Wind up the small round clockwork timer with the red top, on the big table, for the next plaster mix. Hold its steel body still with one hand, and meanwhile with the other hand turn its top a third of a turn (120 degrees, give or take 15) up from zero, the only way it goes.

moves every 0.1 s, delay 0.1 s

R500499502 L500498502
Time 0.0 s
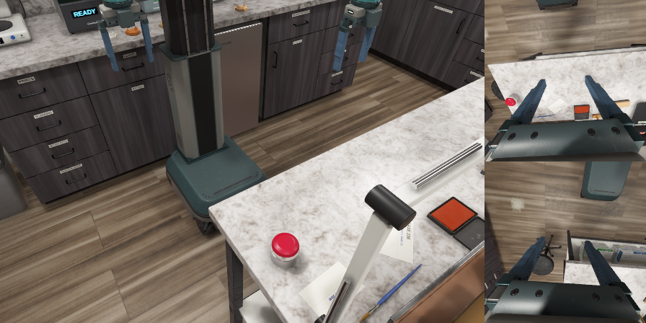C543 R435600444500600500585500553080e435537469 L572600445500600500584500554080e563537468

R503498500501502499500 L495498500500498502500
R508498497502505497500 L489498497500496505500
R515498493504508494500 L480498493500493508500
R521497490506512491500 L472496489500490511500
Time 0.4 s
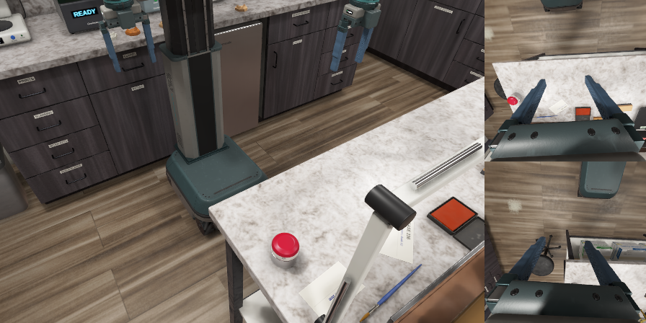C543 R438600442504600503587496549080e435537468 L569600444495600500582504557080e563537468

R525496488507514490500 L468495486500488513500
R526494487508514490500 L468493485500488514500
R527493487508514490500 L468491484500488514500
R527491487508514490500 L469489483500488514500
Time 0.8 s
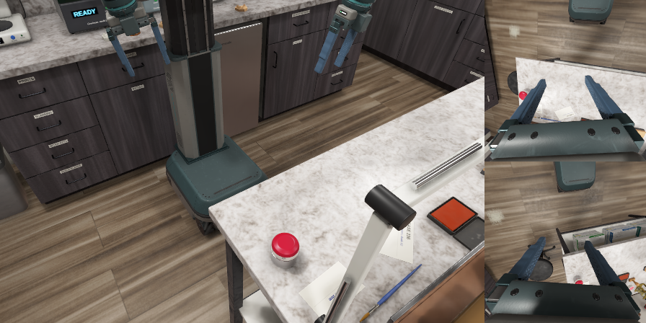C543 R449599436519597512593478528080e436537457 L555598437476597498568518571080e562537463

R527490486509514490500 L470488482500488514500
R527489485509514490500 L472487480499488514500
R526488485509513491500 L473486479499488514500
R526486484510513490500 L474485479500488514500
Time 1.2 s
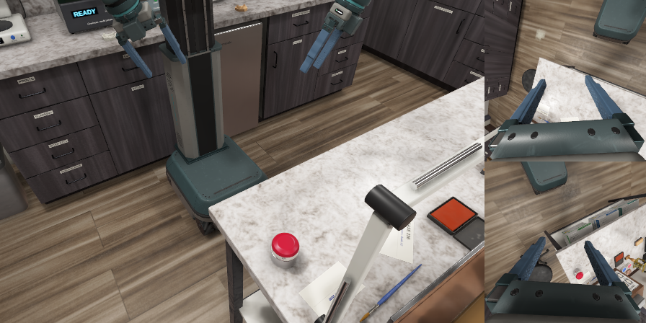C543 R461595429536591519593462504080e437537445 L542594428457590492549531582080e561537458

R526484483510513490500 L476484478500488513500
R526483483510513490500 L478483477500489513500
R526482482511512491500 L479481476500489514500
R525481481511512491500 L480480475499488514500
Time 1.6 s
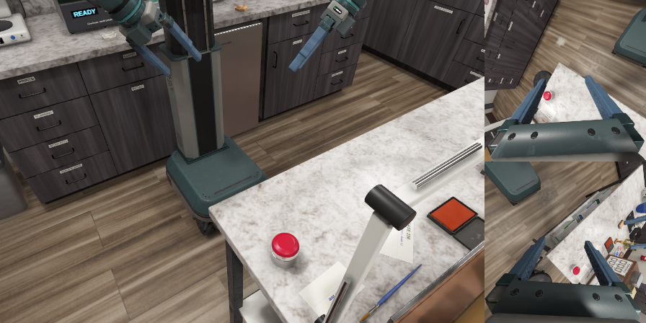C543 R473589421553581524585451479080e438537434 L531588417442580483526538589080e560537453

R524480480511512490500 L482480475499488513500
R524478479512512490500 L483479474500489513500
R523478478512511491500 L485478473500489513500
R522477477512511491500 L487478473499488513500
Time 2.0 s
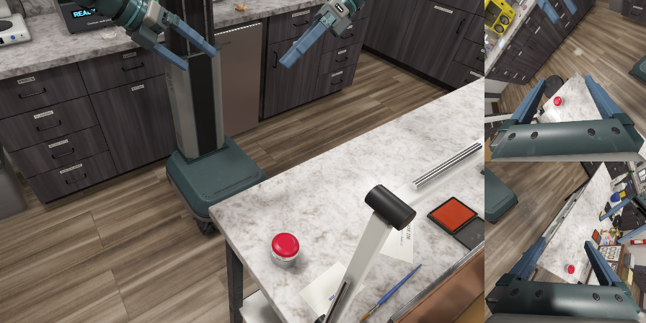C543 R483580412568568527572446455080e439537422 L523580405431567472502541591080e559537448

R521476476512511490500 L489477473499488513500
R520475475512511490500 L491476473500488513500
R519474474513511490500 L493476472500489513500
R519474473513510491500 L494476472500489513500
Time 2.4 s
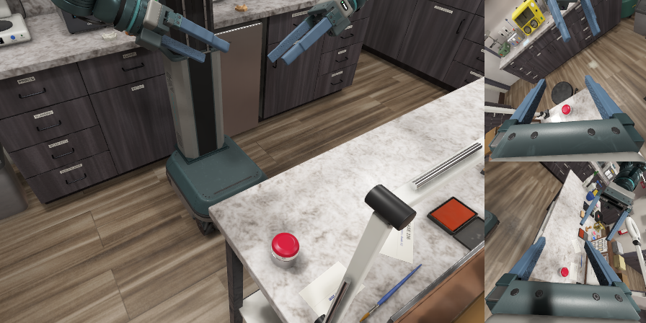C543 R491572401579555526557447437080e440537411 L519572394426554460481539590080e558537443

R518473471513510491500 L496476471500488513500
R516473470513510490500 L498476472499488513500
R514472470514509490500 L500475472499488513500
R513472469514509491500 L502475472500488514500
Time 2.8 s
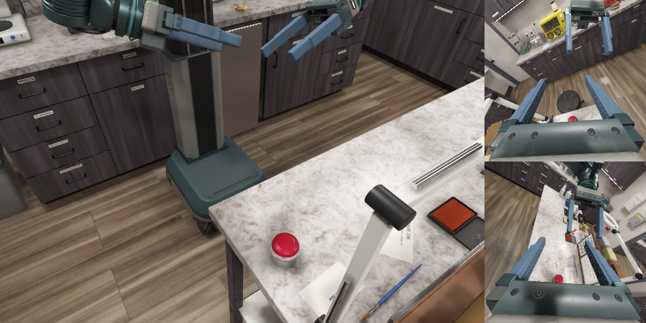C543 R500560386591536523537457418080e441537400 L517561379425538446455532584080e557537438

R512473468514509491500 L504476472500488514500
R511472467514509490500 L506476472499488513500
R510472466514508490500 L508476472499488513500
R509473465514508491500 L510477473500488514500
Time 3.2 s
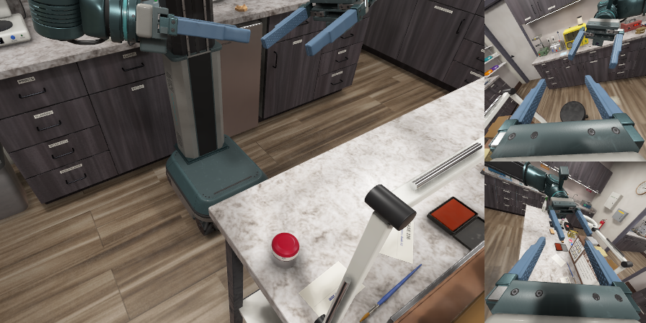C543 R505549371597518516521473406080e442537388 L518552365430523432436521574080e556537433

R507473464515508491500 L512478473500488514500
R506473463515507490500 L513478473499488514500
R504477469512506492500 L512481478499489512500
R503482477509504494500 L510486485500491509500
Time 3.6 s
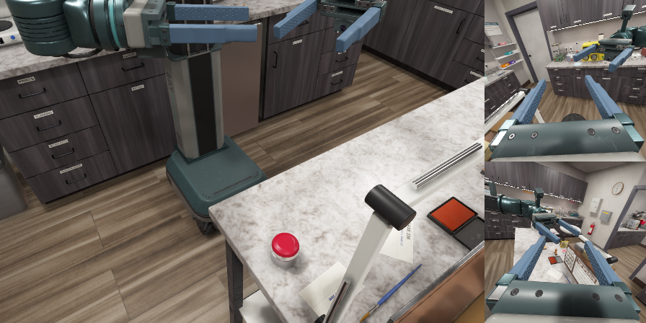C543 R508540356600504509510491401080e443537377 L523545354438511422422507562080e556537428

R502488488506503496500 L506490493500495505500
R501493496 L503493498499498502500
hold
hold
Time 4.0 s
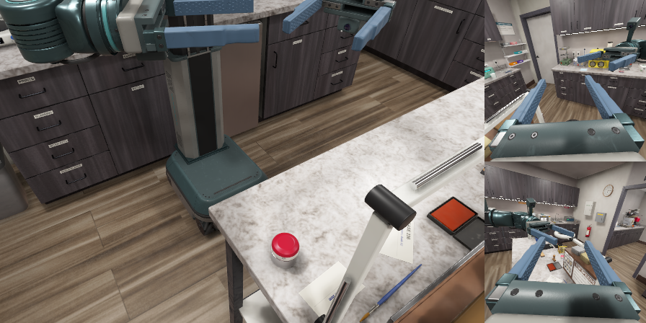C543 R509536349600497505505501400080e444537372 L526541349445505417417500555080e555537426

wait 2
L500498502
R501499502 L500500502
R501502502 L500502502
R500506502e501508498 L501506502e501508499
R500509502e500512498 L501509502e501512499
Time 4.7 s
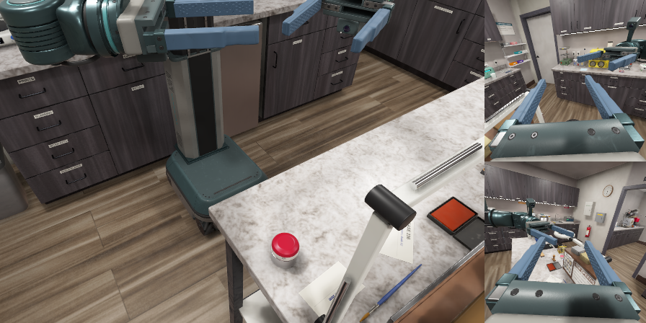C543 R509537349600497505505500400080e444538372 L526542349445505417417500555080e555538426

R500512502e500515498 L501512502e501515499
R501515502e501518498 L500515502e501518499
R501518502e501520498 L500518502e501520499
R501521502e501521498 L500521502e501521499
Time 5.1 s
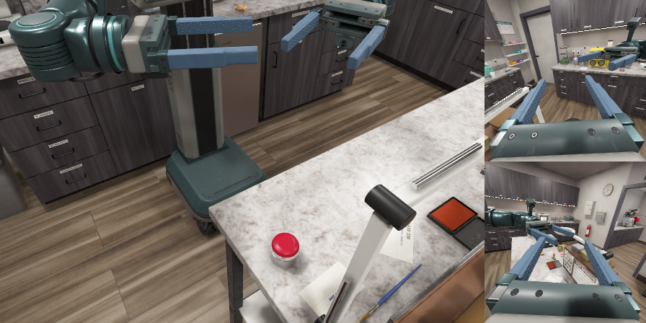C543 R508543349600497505505500400080e444545372 L526549349445505417417500555080e555545426

R500523502e500522498 L501524502e501522499
R500525502e500522498 L501525502e501522498
R500523502e500522498 L501523502e501522498
R500522502e501522498 L500522502e501522498
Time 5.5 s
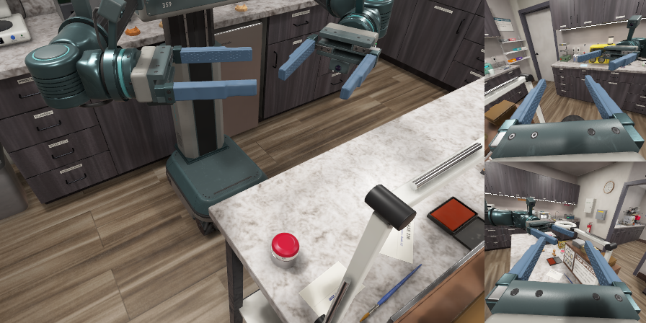C543 R508554349600498505505500400080e444555372 L526559349445507417417500555080e555555426

R500522502e501522498 L500522502e501522498
R501521502e501521498 L500521502e501521498
R501522502e501522498 L500522502e501522498
R501522502e501521498 L500522501e501521498
